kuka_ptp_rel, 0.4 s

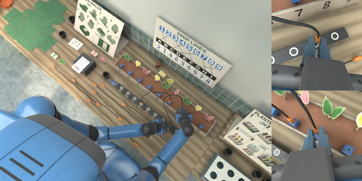R joints 2 12 80 32 -58 -48, 635 -136 135, 57 42 -70, 60 -80 0, 11. L joints -42 9 75 -15 -40 20, 516 -132 85, 62 -34 -70, -49 -87 -1, 11. Torso joints 802. Base. Camera 151 -167 1510, 27 23 -94, 64 -77 0

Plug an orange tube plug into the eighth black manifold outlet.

R: PTP_REL {A1 -0.05, A2 0.26, A3 -3.11, A4 1.00, A5 2.45, A6 -1.82}
R: GRIP(0.0)
L: PTP_REL {A1 -0.13, A2 0.50, A3 -3.45, A4 -1.13, A5 2.86, A6 1.46}
L: GRIP(0.0)
